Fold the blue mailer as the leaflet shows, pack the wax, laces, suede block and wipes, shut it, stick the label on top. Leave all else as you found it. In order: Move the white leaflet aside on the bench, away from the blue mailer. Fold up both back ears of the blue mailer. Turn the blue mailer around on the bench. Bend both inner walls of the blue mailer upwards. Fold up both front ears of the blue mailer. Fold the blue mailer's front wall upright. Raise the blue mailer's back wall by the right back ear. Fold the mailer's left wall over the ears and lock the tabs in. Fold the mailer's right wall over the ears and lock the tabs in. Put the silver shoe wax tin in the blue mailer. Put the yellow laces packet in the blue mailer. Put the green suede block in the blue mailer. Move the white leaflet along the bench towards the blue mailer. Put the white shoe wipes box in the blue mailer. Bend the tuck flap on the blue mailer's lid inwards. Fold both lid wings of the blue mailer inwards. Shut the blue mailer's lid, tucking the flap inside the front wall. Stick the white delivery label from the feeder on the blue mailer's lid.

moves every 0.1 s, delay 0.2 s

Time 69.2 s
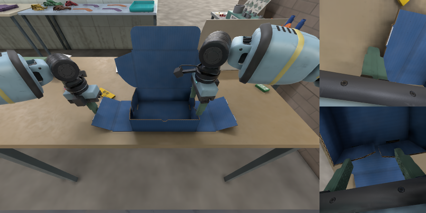C549 R535589330500600503494497600078e602531290 L431605336509600500600491498000e378539277 E500549

L516491501500500487500
L522493500499500489500
L525495500499500491500
L525493501500500493500e505498505
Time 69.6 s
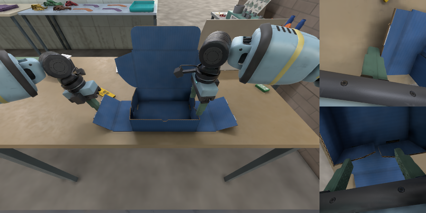C549 R535589331500600503494497600078e602531290 L436601336527596500596473498000e375540275 E500549

L522491500500500495500
L514495500
L509498500
hold
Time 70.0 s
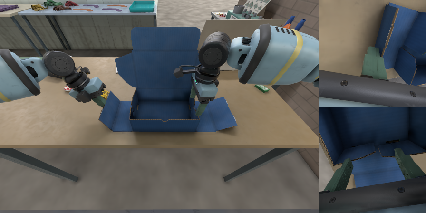C549 R535589331500600503494497600079e602531290 L445598336536593500593464499000e377541276 E500549

hold
hold
L511490500
L521479500499501502524
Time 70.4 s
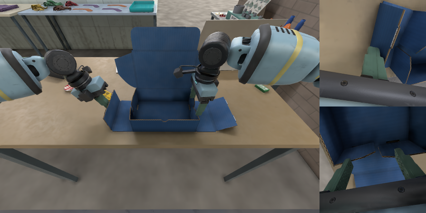C549 R535589331500600502494498600079e602531290 L447597336537593500593463499000e377540277 E500549

L525475500500501507500
L524479500500500510540
L526483500500500509531
L527488501500500507540
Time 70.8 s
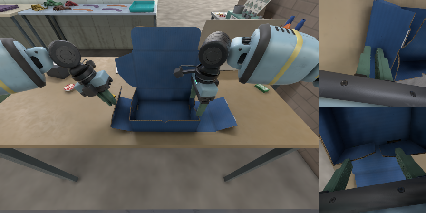C549 R535589330500600501493499600081e601531290 L453590336533594500594467498017e382537281 E500549

L523495501500500500500e515493510
L518502501499500492515
L517507501499501485500
L520510501500500483491
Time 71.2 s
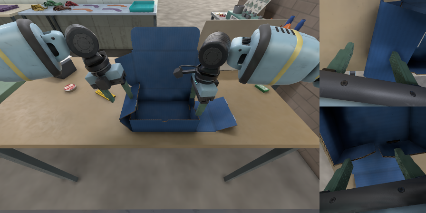C549 R535589331500600502494498600078e601531290 L464584335526597500597474498072e390532287 E500549

L524509500502499486500
L525507500504498492485
L520508501505498498500
L512510501506497503493
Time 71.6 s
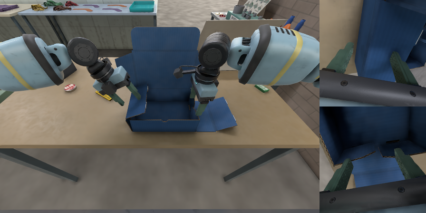C549 R535589331500600503494497600078e602531290 L473588335546589501589454499066e388539286 E500549

L505515501508496509500
L502520501510496514484e510486506
L499523500511496517500e514485508
L499522500512496518490e518490510
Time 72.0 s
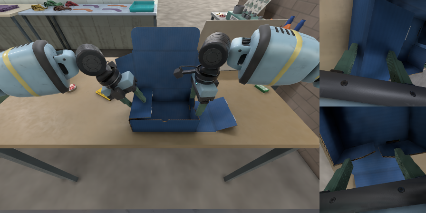C549 R535589331500600503494497600078e602532290 L478591335542590512591458498054e390538287 E500549

L497521500512497518490e516493509
L495517501511498517490
L494512502510499514486
L493510503509499511490
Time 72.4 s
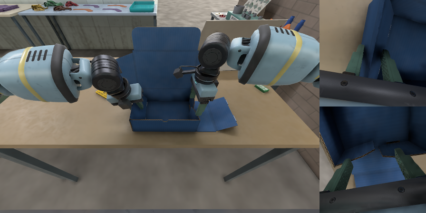C549 R535589331500600503494497600079e602532290 L476597335517594530599483498031e396533291 E500549

L494508503505499507490
hold
hold
L497507503
